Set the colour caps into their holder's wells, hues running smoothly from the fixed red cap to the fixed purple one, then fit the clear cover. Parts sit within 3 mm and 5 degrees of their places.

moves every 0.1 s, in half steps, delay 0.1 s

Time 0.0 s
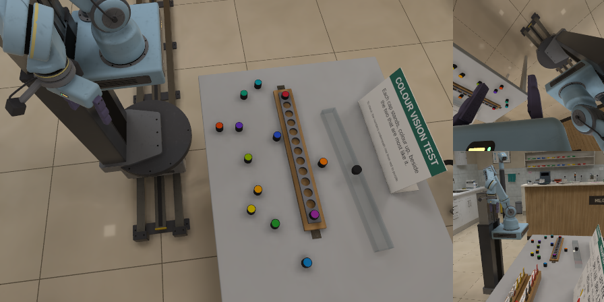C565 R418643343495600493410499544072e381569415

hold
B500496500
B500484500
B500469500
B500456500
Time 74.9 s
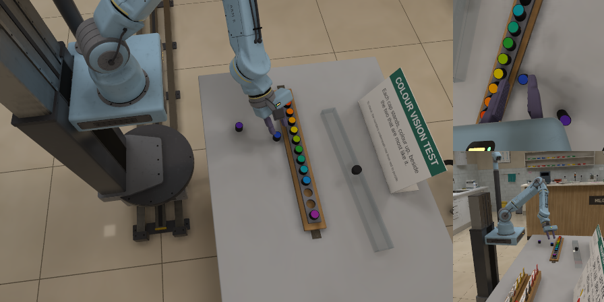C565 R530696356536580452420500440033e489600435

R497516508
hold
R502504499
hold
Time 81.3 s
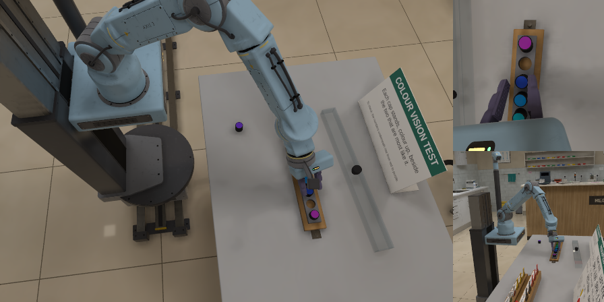C565 R548701313522580444407500463032e491602376

R471468541
R453474561
R444482573
R441490576503502501500
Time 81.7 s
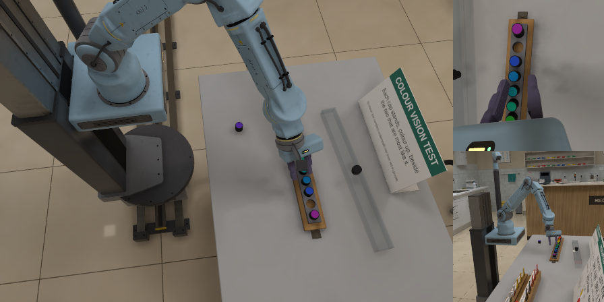C565 R540693323522580444407500463032e486593384

R439494577
R438496573
R444500571
R451504562
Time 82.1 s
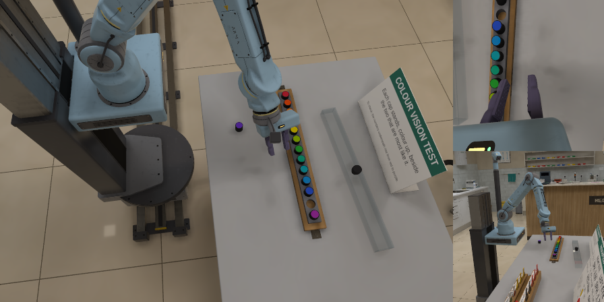C565 R526692340522581445407500463032e482587403

R454506554
R452506559501500502500e502526611
R446506566e487522601
R440510568
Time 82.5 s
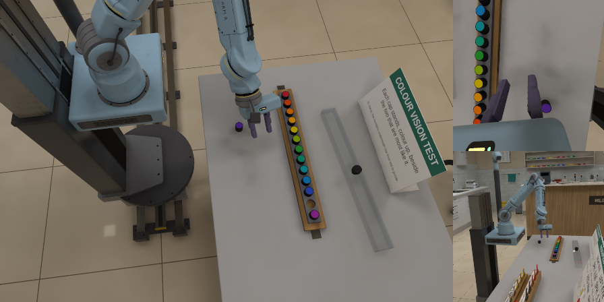C565 R516692353521581445407500463033e483590428

R440518572500500500500
R448524560
R463526538
R479526519
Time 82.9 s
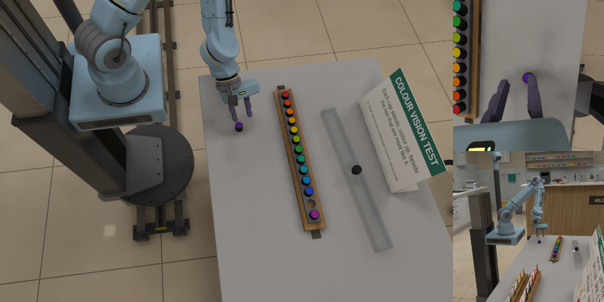C565 R504695365522581445407500463032e479598450

R492518507
R500510500503500501500
hold
hold
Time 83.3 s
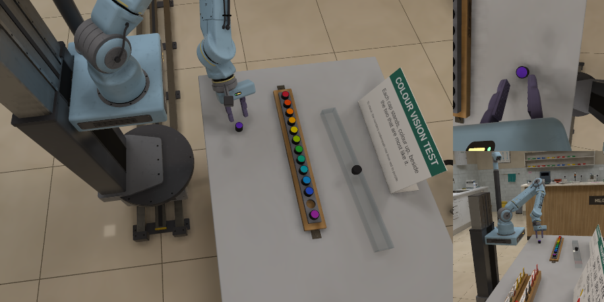C565 R502700368521581446407500464032e481603455

hold
hold
R502512493
R503522486
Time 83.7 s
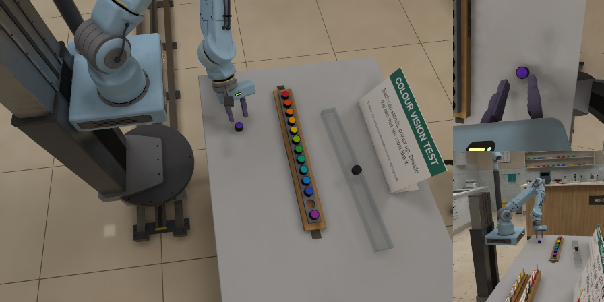C565 R502700368521582446407500464032e481603454

R505524485
R502520489
R502514493
R502508495
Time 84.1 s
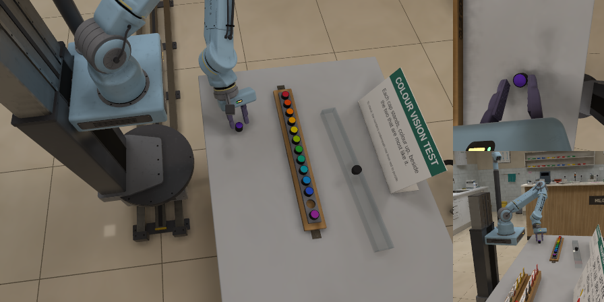C565 R503705365521582446407500464032e487610454

hold
R500502500
hold
R500500500
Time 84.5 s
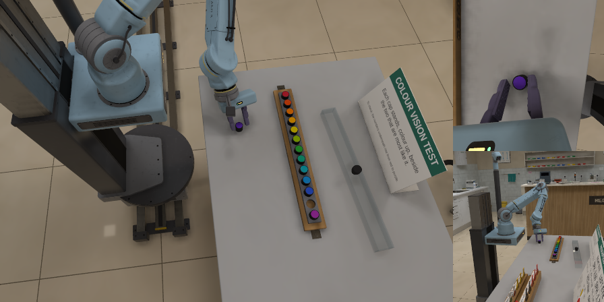C565 R503706364521582446407500464032e488612454

hold
hold
R500500500500500500467
hold
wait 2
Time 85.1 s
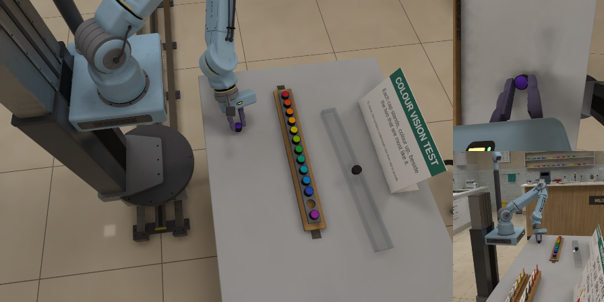C565 R503706364521582446407500464022e488612454

hold
hold
R500492500
R500480500
